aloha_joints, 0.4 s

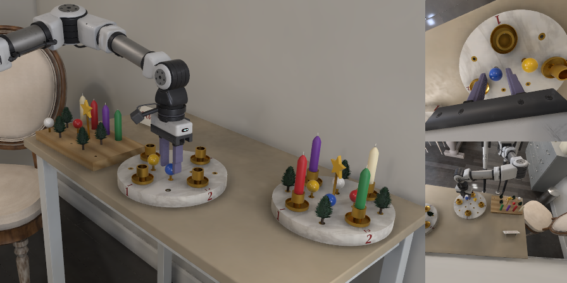R joints -9 102 99 107 81 77 99, 590 -337 71, 0 -1 -100, 26 97 -1, 42. Torso joints 611. Base. Camera -251 -1058 575, 76 54 -37, 59 -80 5
[-0.156, 1.786, 1.725, 1.871, 1.406, 1.350, 1.722, 0.38, 0.611, 0.000, 0.000, 0.000]

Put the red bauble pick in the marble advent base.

[-0.289, 1.862, 1.641, 1.950, 1.328, 1.387, 1.646, 0.38, 0.611, 0.000, 0.000, 0.000]
